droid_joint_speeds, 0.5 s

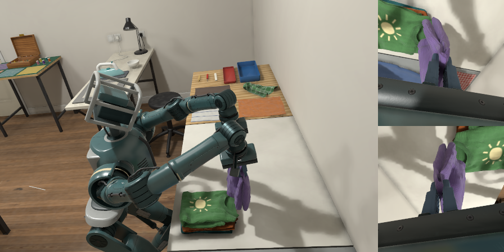R joints 132 39 -115 70 -51 92 -64, 528 -239 277, 11 27 -96, -99 -3 -12, 8. L joints 120 -21 -88 22 109 -103 -40, 518 -115 279, 11 -10 -99, 99 5 11, 9. Torso joints 253. Base. Camera 483 -1017 950, -12 85 -51, 99 5 -14

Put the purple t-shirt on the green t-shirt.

[0.01, 0.12, -0.01, 0.24, -0.12, -0.22, 0.09, 0.96, -0.06, 0.21, -0.04, 0.50, -0.10, 0.24, 0.24, 0.95, 0.000, 0.000, 0.000, 0.000]
